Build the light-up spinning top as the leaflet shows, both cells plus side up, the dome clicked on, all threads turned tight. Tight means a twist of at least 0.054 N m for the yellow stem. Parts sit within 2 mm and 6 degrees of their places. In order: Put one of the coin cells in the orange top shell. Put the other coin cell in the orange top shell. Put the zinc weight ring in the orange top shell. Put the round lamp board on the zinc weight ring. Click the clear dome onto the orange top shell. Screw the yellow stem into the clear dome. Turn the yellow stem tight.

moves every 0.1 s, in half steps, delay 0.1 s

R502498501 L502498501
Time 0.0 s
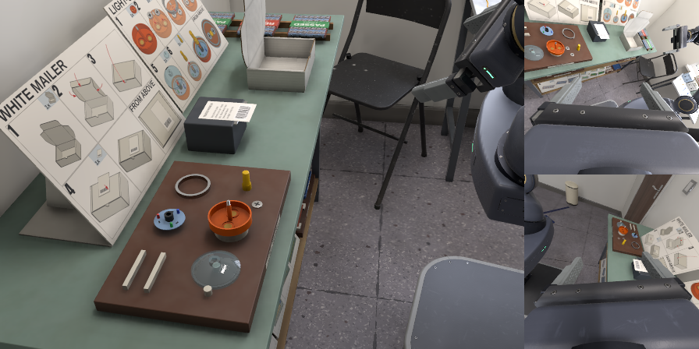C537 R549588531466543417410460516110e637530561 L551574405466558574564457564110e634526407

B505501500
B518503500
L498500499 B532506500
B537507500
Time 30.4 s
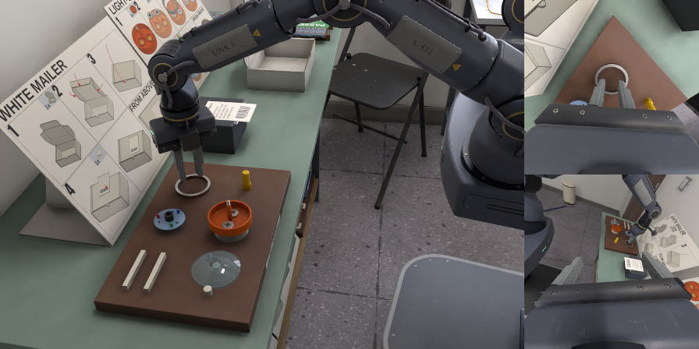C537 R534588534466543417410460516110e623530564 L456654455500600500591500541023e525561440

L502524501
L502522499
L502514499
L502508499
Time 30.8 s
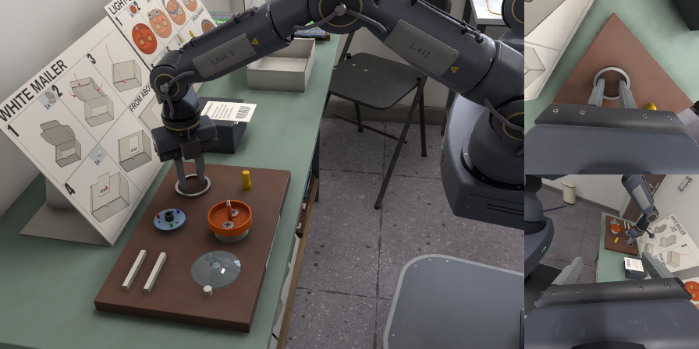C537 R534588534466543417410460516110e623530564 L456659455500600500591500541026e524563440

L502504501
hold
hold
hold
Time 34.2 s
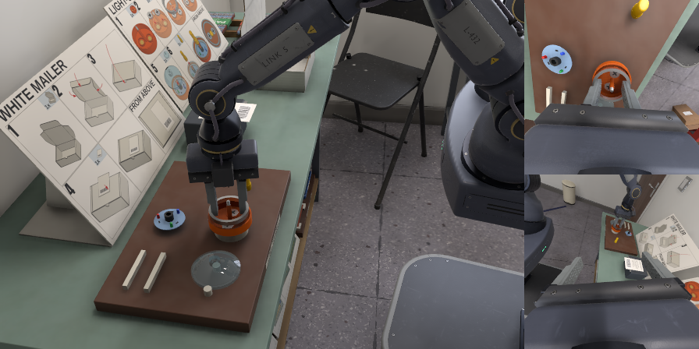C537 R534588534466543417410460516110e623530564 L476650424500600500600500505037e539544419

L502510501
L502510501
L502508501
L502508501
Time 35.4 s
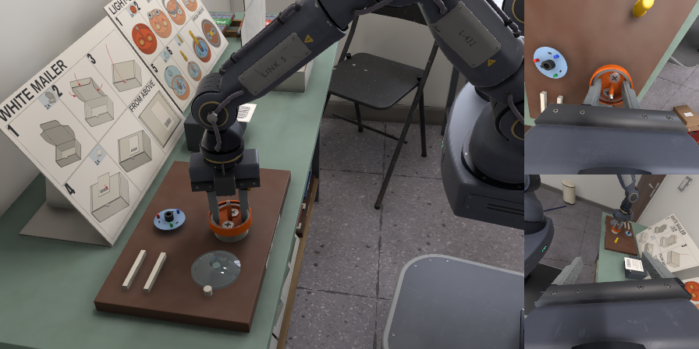C537 R534588534466543417410460516110e623530564 L476654424500600500600500505037e538546419

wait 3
L501498498500500500490
hold
L502498501
hold
L502490501
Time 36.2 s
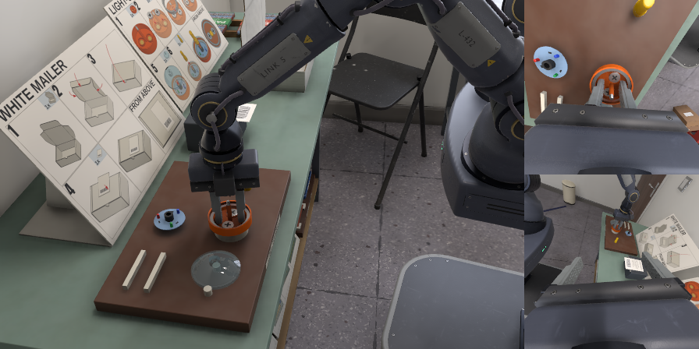C537 R534588534466543417410460516110e623530564 L476654424500600500600500505027e537546419

L502470499
L500446500
L499426502501498502500
L493426502505490504500
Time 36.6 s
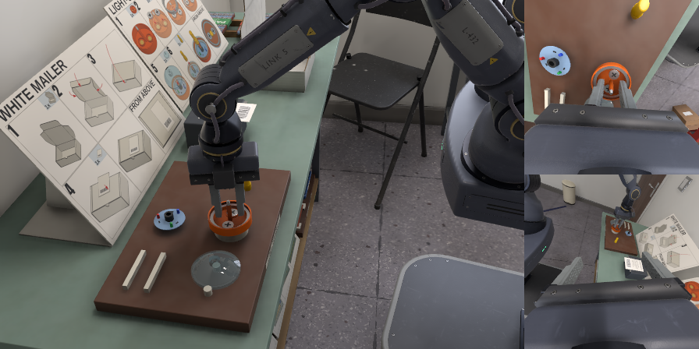C537 R534588534466543417410460516110e623530564 L476647424500600500600500505027e542542419

L484452504510480507500
L477482506514472510500
L475502507517468513500
L473506506517468513500
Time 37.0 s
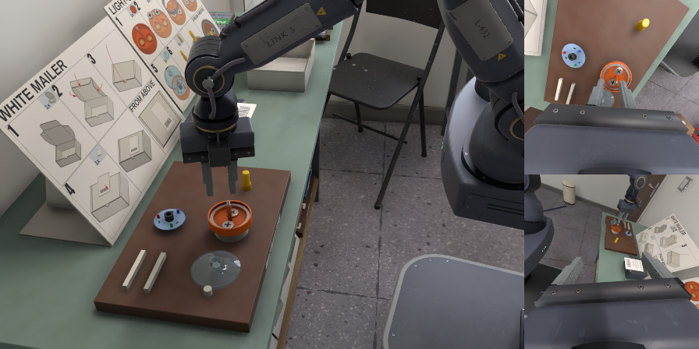C537 R534588534466543417410460516110e623530564 L472639425493600507598505520027e544541417

L473506506517468513500
L472506508517468513500
L473506506517466513500
L473506506517468513500
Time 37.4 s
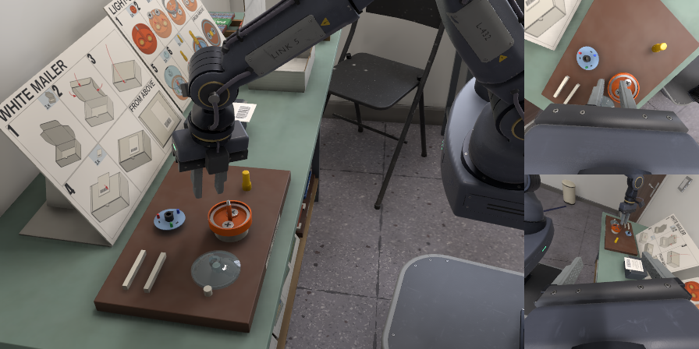C537 R534588534466543417410460516110e623530564 L467640426483597515591509540027e544541416

L473506506517468513500
L473506506517468513500
L474506504517468513500
L474506504517468513500
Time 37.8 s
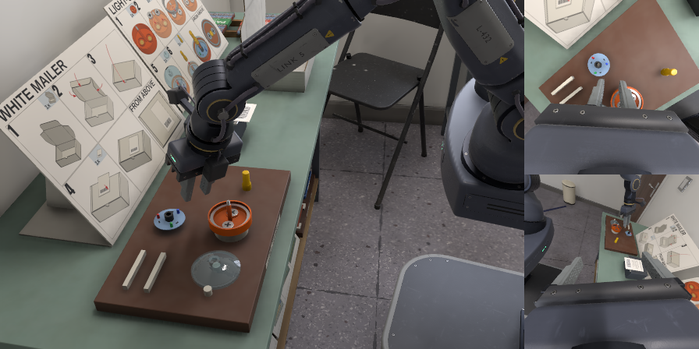C537 R534588534466543417410460516110e623530564 L460642428469592522576511564027e543542414

L474504504517468513500
L472504504516468515500
L472504504516468515500
L474504504517468513500
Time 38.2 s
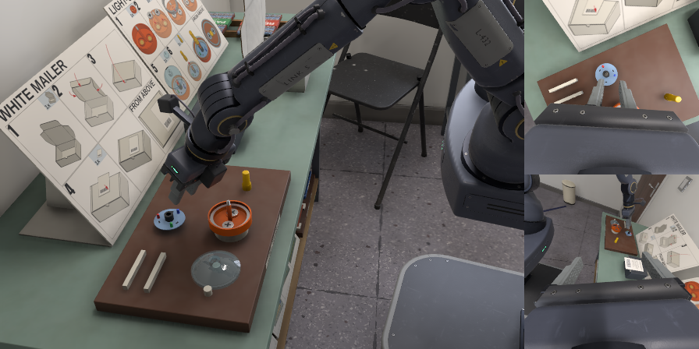C537 R534588534466543417410460516110e623530564 L454644429455586524559509580027e542544413

L474504503517468513500
L474506503515468513500
L477508501513472512500
L482508503512478510500
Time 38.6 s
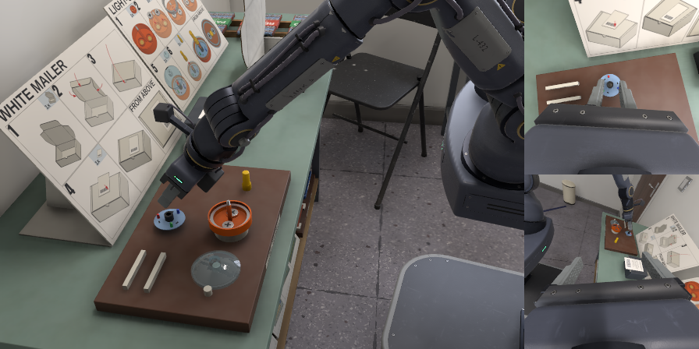C537 R534588534466543417410460516110e623530564 L449645429442579521538503592027e540546411

L492514500506486506500
L498516501503494503500
L500510500
hold
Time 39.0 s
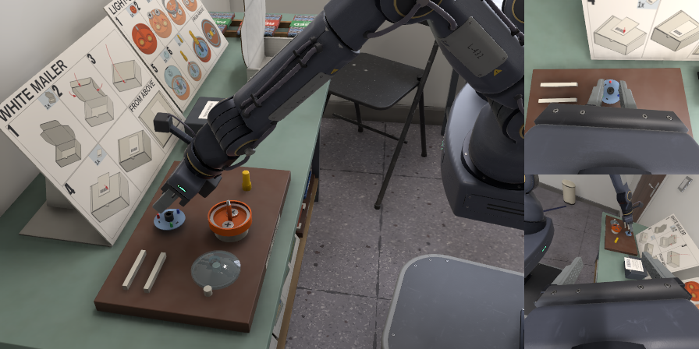C537 R534588534466543417410460516110e623530564 L446648430438576520530500595027e538549409

L502498501
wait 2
L504506501500500500496
L504512499
L504520499
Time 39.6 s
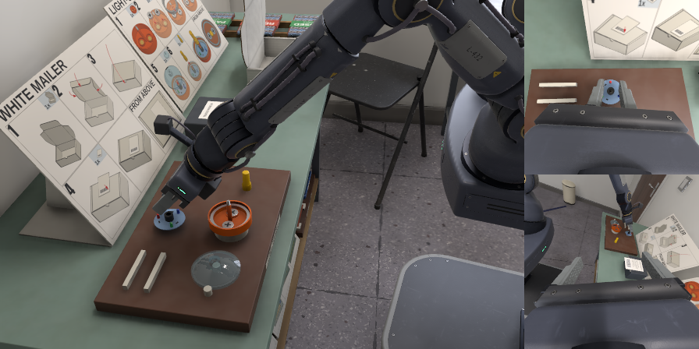C537 R534588534466543417410460516110e623530564 L447649430438576520530500595027e538549409

L502522499
L502520501
L502512501
L502508501
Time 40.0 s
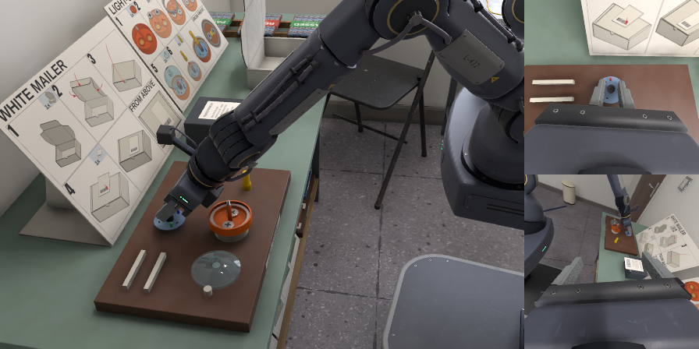C537 R534588534466543417410460516110e623530564 L447653429438576520530500595023e536552407

hold
hold
hold
L502498501500498500485
